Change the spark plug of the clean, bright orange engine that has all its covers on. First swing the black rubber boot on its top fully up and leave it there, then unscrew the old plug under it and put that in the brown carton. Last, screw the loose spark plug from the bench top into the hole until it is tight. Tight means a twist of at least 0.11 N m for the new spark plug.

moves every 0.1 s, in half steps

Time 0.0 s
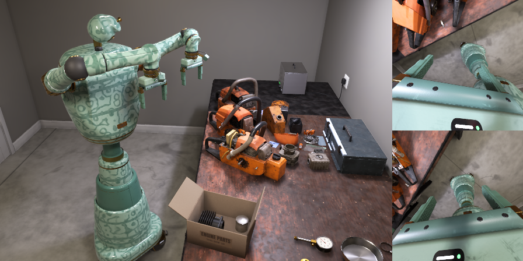C529 R450652578500600501432501427110e386600544 L490658657499600500431499428110e484615728

L500500500500500500494
L508502503
L520506507500502500486
R499498502 L539512515502504501500e506528502
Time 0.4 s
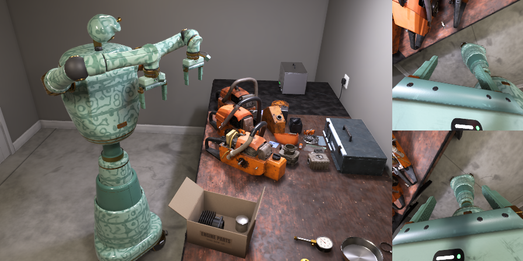C529 R450652578500600501432501427110e386600544 L493659658499600500430499428090e484616729

L560518523503504502482e508538503
L575524527504504501500
L584526528503506500483
L590526530503508500500
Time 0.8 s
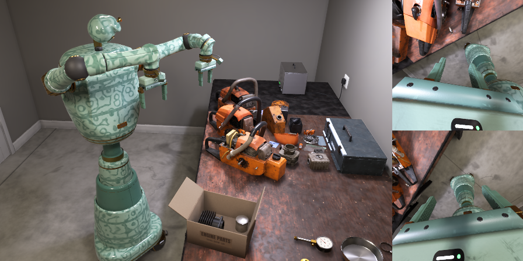C529 R450652578500600501432501427110e386600544 L510664663497600502427499431055e485622729

L590526533504508501479
L590526533504506501500
L592526531504506501500
L590530530503508500500
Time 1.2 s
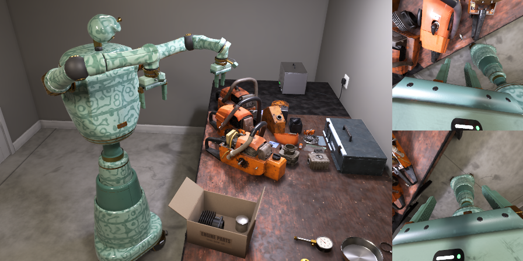C529 R450652578500600501432501427110e386600544 L530671670495600505424499435034e487623725

L588536529503508500500
L580548527503506500500
L570562523503508500500
L556568519503508500500
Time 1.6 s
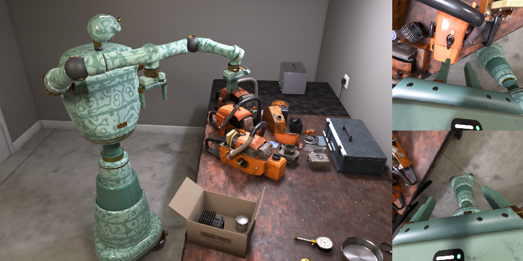C529 R450652578500600501432501427110e386600544 L546683676494600507421499439034e492624718

L542568514503506500500
L528556509503504500500
L519538504501504498500
L512520501
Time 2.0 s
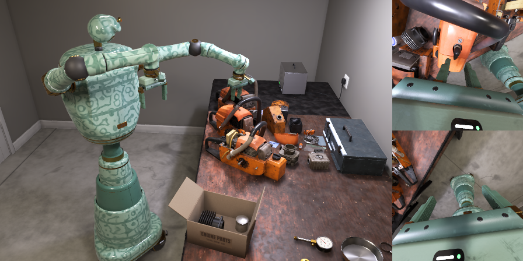C529 R450652578500600501432501427110e386600544 L552694678493599508419499442034e495627712

hold
hold
hold
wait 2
L497498500
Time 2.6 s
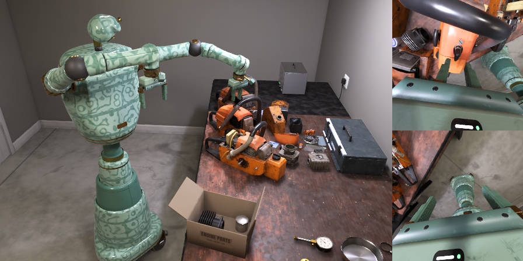C529 R450652578500600501432501427110e386600544 L552694678494599508419500442034e495628711

hold
hold
L500500500
L502514497500502500500
L505528494500506500500
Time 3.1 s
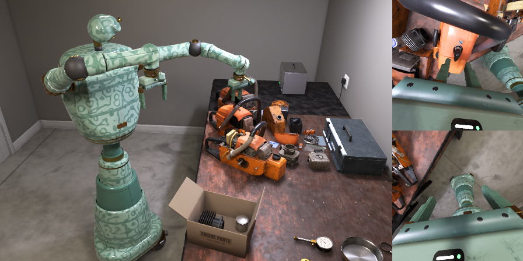C529 R450652578500600501432501427110e386600544 L552695677494599508418500442034e495628711

L506540495500508500500
L505544496500506500500
L501540498500504500500
L499530502
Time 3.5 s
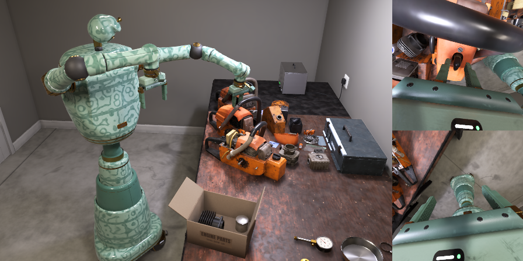C529 R450652578500600501432501427110e386600544 L554704676494599509416500446034e496632708

L498516503
hold
hold
L500498500500500500466
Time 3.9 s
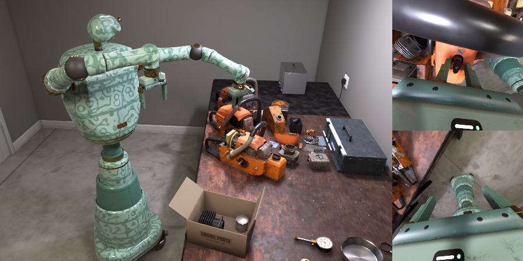C529 R450652578500600501432501427110e386600544 L553707677494599509416500446034e496632708

hold
hold
hold
L498500499498500499500
L497498498492500494500
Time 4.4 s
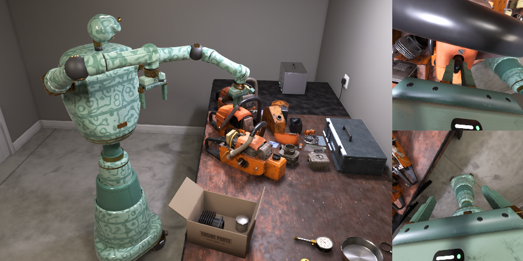C529 R450652578500600501432501427110e386600544 L554706677495600508416500446017e496632708

L497496498483500490500
L497494500475500484500
L497494500472500481500
L497494500470500483500
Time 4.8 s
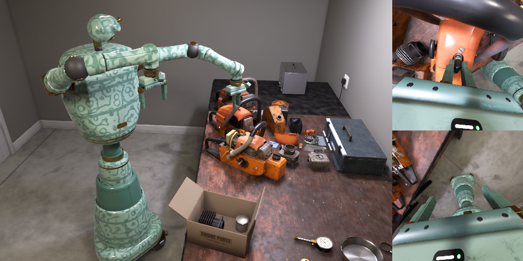C529 R450652578500600501432501427110e386600544 L553705677507599489416500446017e491633720

L496496499470500483500
L496496499470500483500
L494496501470500483500
L494496501470500483500
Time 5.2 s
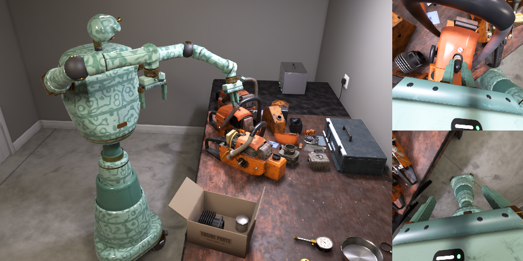C529 R450652578500600501432501427110e386600544 L553703678522592468416501446017e483636733

L494498501470502483500
L494498501470502483500
L494498501472502484500
L494500501477500488500
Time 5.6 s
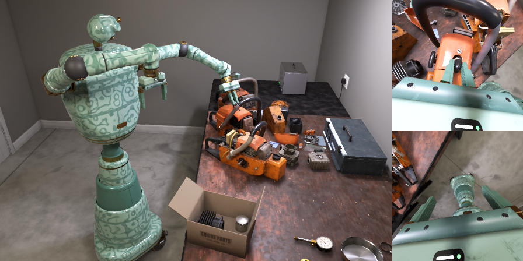C529 R450652578500600501432501427110e386600544 L553701679534579448416501446017e475638742

L496500499483500490511
L497502498491500496500
hold
hold
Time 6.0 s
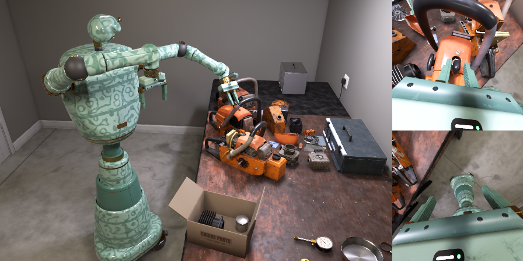C529 R450652578500600501432501427110e386600544 L552702678536574444416500446028e472638744

R497500500 L499500502
L500498500509500504500
L501498496517500510500
L504500491525500516500
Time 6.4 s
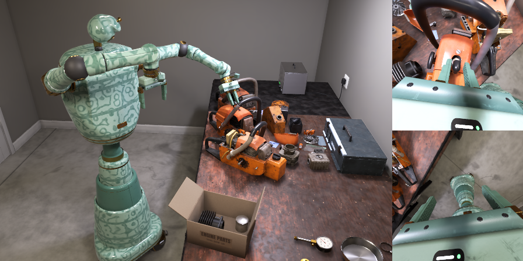C529 R450652578500600501432501427110e386600544 L552702678532581450416500446028e474638742

R501500498 L506500489530500520500
L506500492531500518500
L505500494531498518500
L506500492531498518500
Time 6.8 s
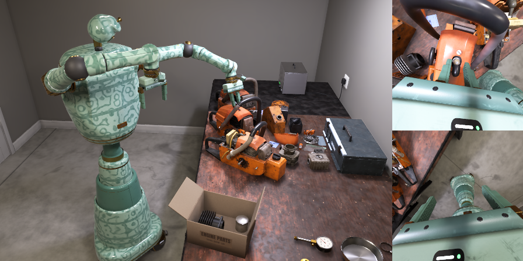C529 R450652578500600501432501427110e386600544 L554702676519594471416500446028e483636733

L504500491531500518500
L504500491533500520500e545484431
L504498491530500520500e540480427
L504496491525500516500
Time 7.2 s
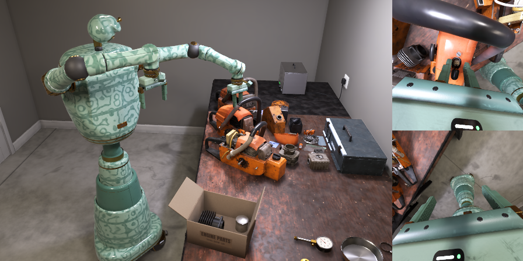C529 R450652578500600501432501427110e386600544 L555702674504600492416500446028e492633719

L502498494522500511500
L501498498512500507500
hold
L499500502
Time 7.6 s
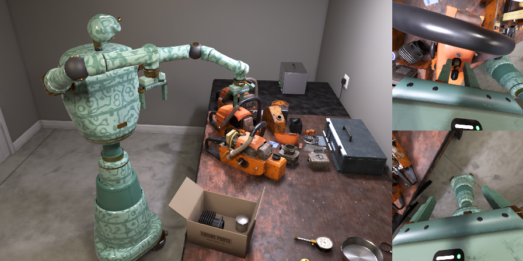C529 R450652578500600501432501427110e386600544 L555702673500600500416500446028e495632711

L497500500500500500472
hold
hold
hold
L499498502
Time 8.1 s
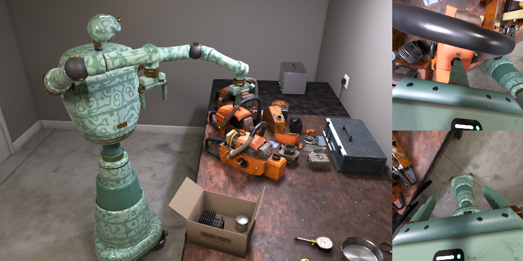C529 R450652578500600501432501427110e386600544 L555702673500600500416500446000e495632711

L494494511
L487488520
L485486524
L484488525
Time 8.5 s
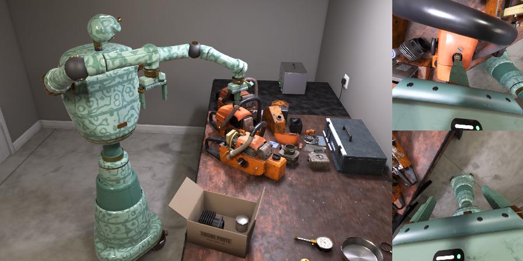C529 R450652578500600501432501427110e386600544 L553700676500600500416500446000e493631715

L485494524500500500500
L487496518
L493498510
hold
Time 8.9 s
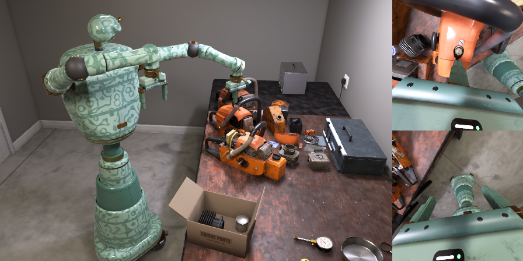C529 R451652578500600501432501427110e386600544 L552699680500600499416500446000e491632720

hold
hold
L500500497
L504504491
